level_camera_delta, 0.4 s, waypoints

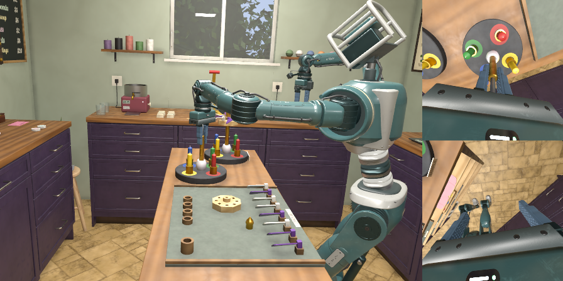R 454 228 1725, 0 100 0, 58 0 81, 110. L -22 341 1351, 1 100 -1, -60 0 -80, 17. Base. Camera 1368, 1 24 97, 100 -4 0

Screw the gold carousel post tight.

R500500500 L500500500500487500515
